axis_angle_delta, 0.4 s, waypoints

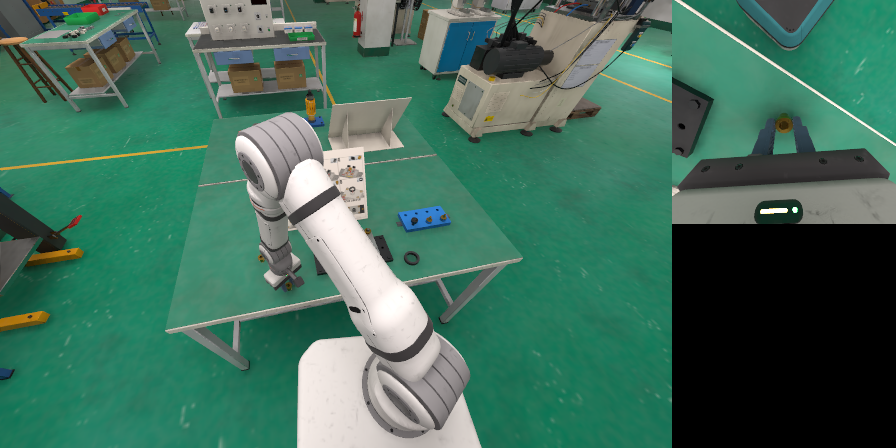R 394 277 829, 0 0 -100, -70 72 0, 25. Base. Camera 1 144 1601, 64 -5 -76, -8 -100 0

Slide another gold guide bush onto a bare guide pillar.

position: 0.1 -0.4 1.1; gripper: 0.0
base: 0.0 0.0 0.0
